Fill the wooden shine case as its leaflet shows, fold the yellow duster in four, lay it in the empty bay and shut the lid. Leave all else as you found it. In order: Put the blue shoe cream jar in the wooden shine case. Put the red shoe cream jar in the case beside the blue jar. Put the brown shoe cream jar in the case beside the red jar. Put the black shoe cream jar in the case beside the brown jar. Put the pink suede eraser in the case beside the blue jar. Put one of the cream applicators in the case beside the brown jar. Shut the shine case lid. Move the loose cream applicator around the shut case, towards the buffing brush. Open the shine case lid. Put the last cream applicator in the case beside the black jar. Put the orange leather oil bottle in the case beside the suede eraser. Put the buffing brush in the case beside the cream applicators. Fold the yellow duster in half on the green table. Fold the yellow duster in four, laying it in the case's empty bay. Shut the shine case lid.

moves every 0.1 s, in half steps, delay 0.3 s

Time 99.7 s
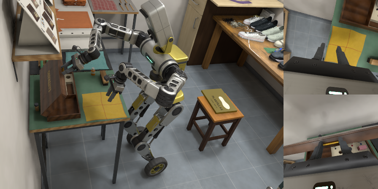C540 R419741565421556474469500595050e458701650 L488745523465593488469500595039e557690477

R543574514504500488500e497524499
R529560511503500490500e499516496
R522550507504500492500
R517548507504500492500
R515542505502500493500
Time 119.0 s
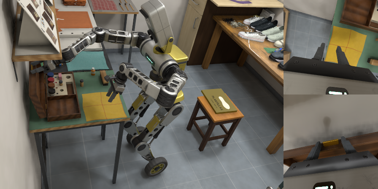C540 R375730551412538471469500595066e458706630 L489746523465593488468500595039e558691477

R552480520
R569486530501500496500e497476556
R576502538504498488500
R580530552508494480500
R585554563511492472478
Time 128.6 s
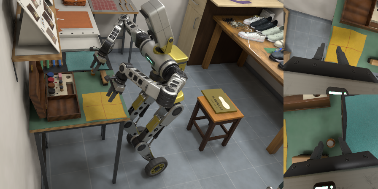C540 R450780630458588478453500588050e496714708 L489746523465593488468500595039e558691477

hold
hold
R500494500
R500468500500500500495
R500436500
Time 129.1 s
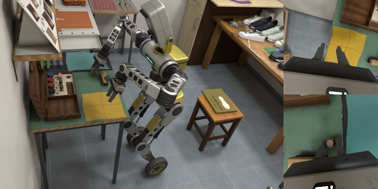C540 R450782630458588478453500588029e496714708 L489746523465593488468500595039e559691477

R497416499
R488412491
R456432471
R423460451
R403484437e407476436 Le498500501
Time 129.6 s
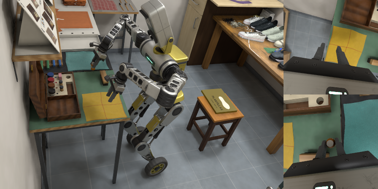C540 R449765630458588478453500588028e498713709 L489746523465593488468500595039e559691477

R397494433
R394498432
R400508434
R420528448
R445552467
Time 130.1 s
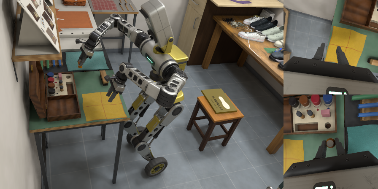C540 R424760614459589478453500588028e476708692 L489746523465593488468500595039e558691477

R473564484
R490560497
R499536503
hold
R502502499
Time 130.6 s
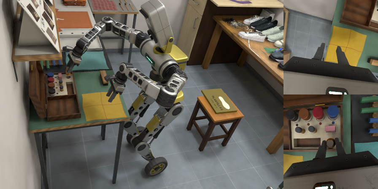C540 R411772606458588478453500588028e467711681 L489746523465593488468500595039e558691477

hold
hold
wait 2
R502504499
R502516499
R502526499e494502496
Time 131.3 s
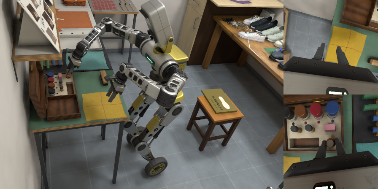C540 R411773606458588478453500588028e467712681 L489746523465593488468500595039e558691477

R500530500e496502495
R500526500
R501516502
hold
hold
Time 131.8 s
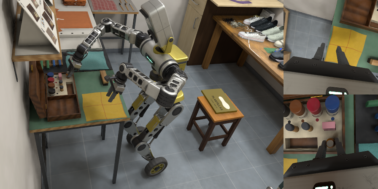C540 R411780606458588478453500588028e467713680 L489746523465593488468500595039e558691477

R500502500499502498510
R500502500499502498506
R500500500500500500500
hold
R500494500
R500474500
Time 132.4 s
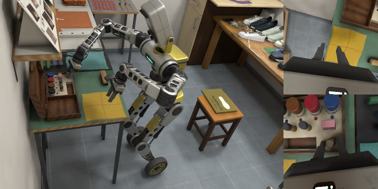C540 R412780606459588478453500588034e466713680 L489746523465593488468500595039e558691477

R502452499
R511446500502494499500
R529454502503486497500
R555472505507466491500
R579488507514446484526
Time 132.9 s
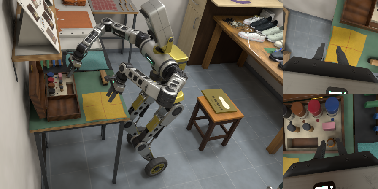C540 R412773606459588478453500588034e467711681 L489746523465593488468500595039e558691477

R595500510517438483500
R604502511518434485500
R607504514519432487500e515492518
R605504515522434490500
R604504516524434491500
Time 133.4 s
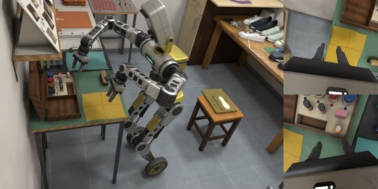C540 R431768607479594474421499561060e472709688 L489746523465593488468500595039e558691477

R602502516523434494500
R598502518523434498500
R591502516523438500500
R571502513519452499500
R548502510513466500500
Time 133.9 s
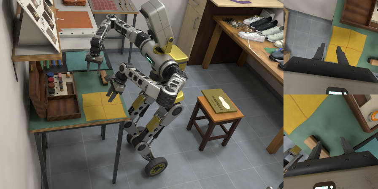C540 R460769612498599488400499502060e473708689 L489746523465593488468500595039e558691477

R525500506506482500500
R509500501
hold
hold
hold
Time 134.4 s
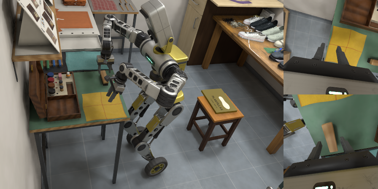C540 R474769614500600500405500469060e471707686 L489746523465593488468500595039e558691477

R498524511
R495548521e512512515
R495554517
R496548508
R499530503
R500510500500500500475
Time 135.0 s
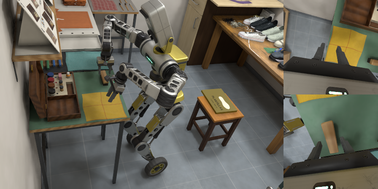C540 R473776617500600500405500469060e472710688 L489745523465593488468500595039e558691477

R500500500
hold
hold
R500494500
R500470500500500500494
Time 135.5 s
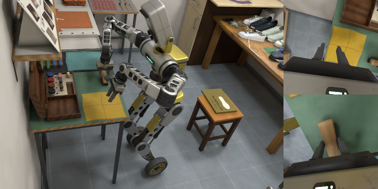C540 R473781617500600500405500469039e472711688 L489746523465593488468500595039e558691477

R500442500
R499420498
R492414495
R468430476
R441454453e469470456
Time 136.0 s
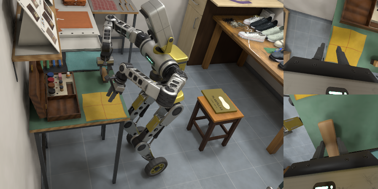C540 R473770617500600500405500469039e473708689 L489746523465593488468500595039e558691477

R422478437e460476438
R413492431e460482425
R408500429
R406500428
R408502429
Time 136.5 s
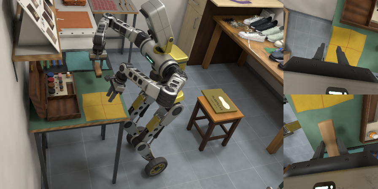C540 R457759605501600501405501469039e465702676 L489746523465593488468500595039e558691477

R408502429
R408504429
R414510433
R435534451
R459556470
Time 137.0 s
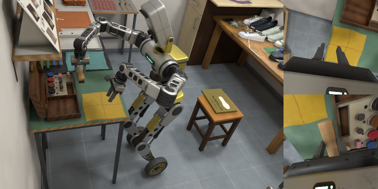C540 R431759586501600500405501469039e458702652 L489746523465593488468500595039e558691477

R478564487
R492554496
R500532500
hold
hold
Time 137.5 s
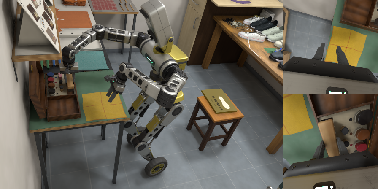C540 R421771578500600500405500469039e457708640 L489746523465593488468500595039e558691477

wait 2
R498502501
R498504501
R500514500e499502496
R500524500e501502497
R500530500
R500526500
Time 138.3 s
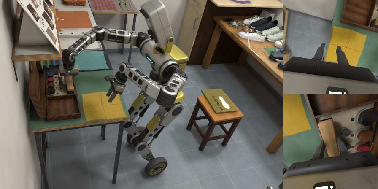C540 R421773578500600500405500469039e456709640 L489746523465593488468500595039e558690477

R500512500
hold
hold
R500502500500500500510 L502510512501500497500
R500496500500500500505 L504520522502500493500
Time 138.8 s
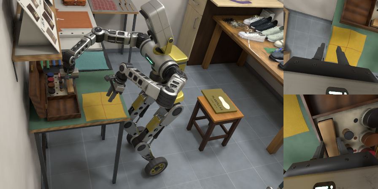C540 R421779578500600500405500469039e456711639 L489745523465593488468500595039e559692477

R504470501 L504526528503500490500
R508440497500504500500 L507528531503500490500
R517438483500522500500 L507532536505500490500
R531456468499544498494 L506538540504500488500
R543478455499562498500 L507540544504500488500
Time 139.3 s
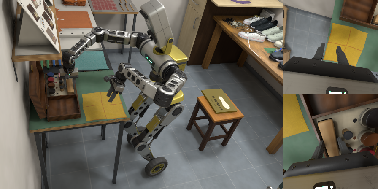C540 R421775578500600500405500469044e457708640 L490750528470595490468500595039e553692479

R552492449500572500500 L507540544504502488500
R557500445500576500500 L507540544505502485500
R554500444500578500500 L508540546505500485500
R554500444500580500500 L507538544504500488500
R555500446500580500500e510490456 L507538544504500488500
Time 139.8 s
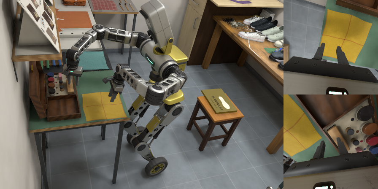C540 R432766567500600500402500519038e457704634 L492760539481598493469500595039e542696484

R555502446500578500500e513486453 L507538542504500488500
R553504447500576500500 L506536540504500488500
R547514453500568500500 L506530534505500490500
R538526463500554500500 L506522528504500492500
R522542479500532500500 L504518522502500495500
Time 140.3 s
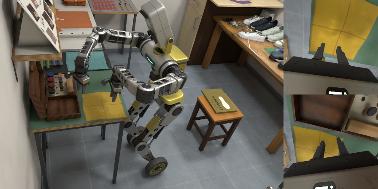C540 R447767552500600500440500580038e460702621 L494771551493600497469501595039e532702492

R507550491 L502516518502500495500e489504510
R501536497 L502510512
hold
L500500500
hold
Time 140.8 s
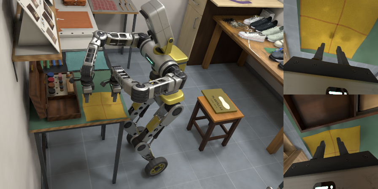C540 R454776545500600501470499595038e462706615 L495777557500600500469500595039e528705495

hold
hold
R500516500 L511516502500502500500
R498534501 L524534506
R497542499499502498500 L526542508500502500500
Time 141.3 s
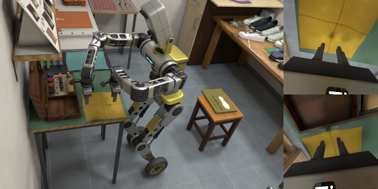C540 R454777545500600500469500595038e462706615 L495777558500600500469500595039e528705495

R497542499 L526540508500502500500
R497538499500502500500 L525538506
R499532498 L521532505500502500500
R500518500 L512520504
R500506500500500500492 L503506503500500500492
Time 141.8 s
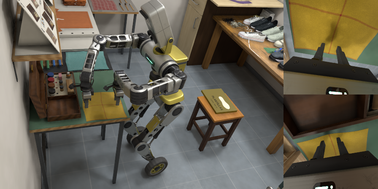C540 R453787545500600500470500596038e462712614 L502787559500600500471500596039e527710495

R499506504 L501506504
R498506507500500500490 L500506506499500498490
R497506510500500500490 L499506509
R495506510500500500490 L499506509500500500492
R495506510500502500493 L498506507
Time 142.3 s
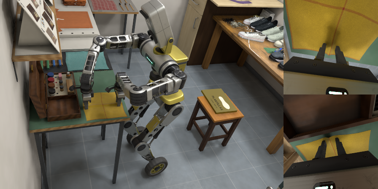C540 R453789545500600500471500596026e462713614 L503789560500600500471500596021e526711496

R495506510500502500492 L496506508502500499495
R493506511502500499500 L497506510
R494506513502500499495 L497506510499500498495
R496506512 L497506510
R495504510 L497504510500500500500
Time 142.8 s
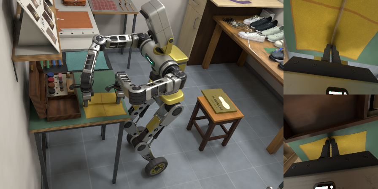C540 R452789547500600499471501596007e461713616 L502789562500600500471500596007e525712497

R496500508 L498500505
R498496505 L499496503
hold
hold
hold
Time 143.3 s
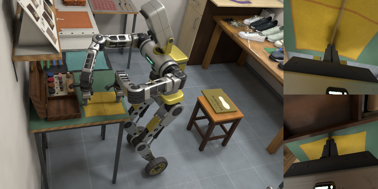C540 R452788550500600500471500596002e460712618 L502788564500600500471500596002e524712499

R499468498 L500470500
R499438498 L502440499
R501416497 L503420497
R504412492 L504414492
R508412476497498503500 L507414478497500499500e524444485
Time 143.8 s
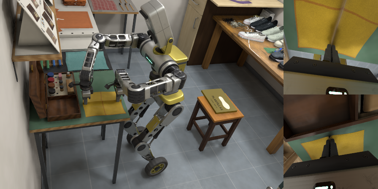C540 R452781549500600500471500596002e460709619 L502782564500600500471500596002e525708498

R515418460491498505500 L512418464494498496500
R520428444484498510500 L520426448490498495500
R523442434483496511500 L522438439485498495500
R522456437484496510500 L522454443488498496500
R518468449486498507500 L518468455490498497500
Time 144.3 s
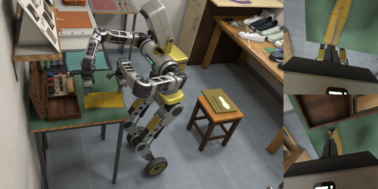C540 R455759541496600493470505595002e463698616 L505759556501600496470505595002e532694493

R509484473 L509484473
hold
L500502500499500498500
hold
hold
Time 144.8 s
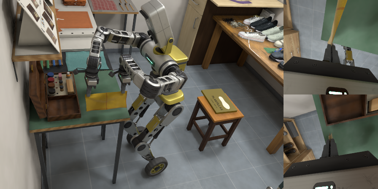C540 R458751531491598484468512594002e466695611 L508751547503599489469512594002e539690489

hold
R492520518498500501500 L494520519497500499500
R486540539496500499500 L486540539496500499500
R482552551493500498500e474516556 L482550551493500498500
R481554554493498498500 L484552555495500498500
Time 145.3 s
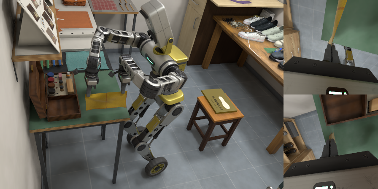C540 R458753532491598484468512594002e465695613 L508753548504599488469513594002e537691490

R483554553495498498500 L484554555495500498500
R482554556495500498500 L481554554496500499500
R480552556493500498500 L482554556496500499500
R482552556 L482552556495500498500
R481552554495498498500 L482552556493500498500
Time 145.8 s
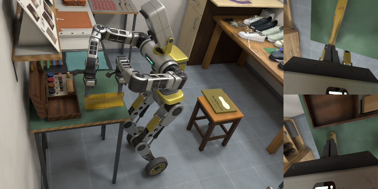C540 R453768546493597478467518593002e458701629 L503768562506598482470519594002e522697505

R481552554495498498500 L481552554
R483546553497500497500 L481546554496500499500
R484540550498500494500 L482540551
R483532547501500491500 L485532548
R485524540503500490500 L487524541
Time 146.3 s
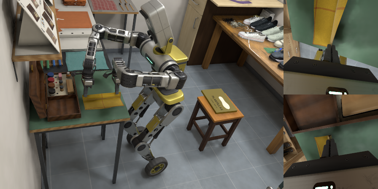C540 R448781561495596474467523592002e457709645 L498781577508597477470524592002e512706524

R492514524 L492512524
R498504507501500497520 L498504507500500500520
R500496500 L500498500
R501490502 L500490500
R499470509e503476514 L499466503
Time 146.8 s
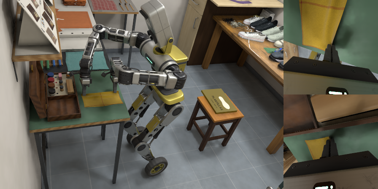C540 R446787570501597475468524592020e457712651 L495787586508597477470524592017e510710533

R498450513500498500500 L499448498503498501500
R503450520499482503500 L503450473508484504500
R507462525500464506528 L507464444515466505528
R508472529501450508500 L512476417522454509500
R511478530502440510500 L515484401525446510500
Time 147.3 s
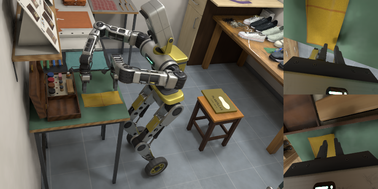C540 R446778573502597475463524590022e458707655 L496778584507598480465522591022e511705528

R515482531500436511500 L513486395527442509500
R519486529500436511500 L508486399527442509500
R525490521497440510500 L498488418525442510500
R528494511495444510500 L485492442522440509500e574508435
R534500505491448512500 L474498465517442500500e540508469
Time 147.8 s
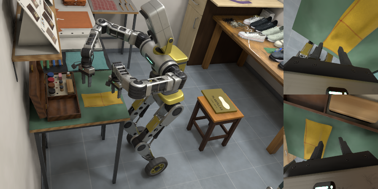C540 R449772581506597477420518557050e460706663 L499773558502600506424498565050e530704493

R539502496487450511500 L467502480512446493500e512504491
R541506489487450511500e503504509 L460504495512448491500e491508505
R544508486487452511500e501502504 L455504506510448492500
R548508485487452511500 L452506513509448490500
R546506487487454511500 L449508518511448490500
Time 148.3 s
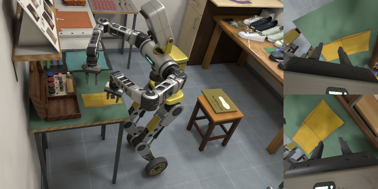C540 R459772581508596471401511510050e461708668 L491772549495598520402491516050e540706484

R539504490488462509500 L454508519510454492500
R529506492491472505500 L465506515507464495500
R515502495495484504500 L480502509504480499500
hold
R500500500
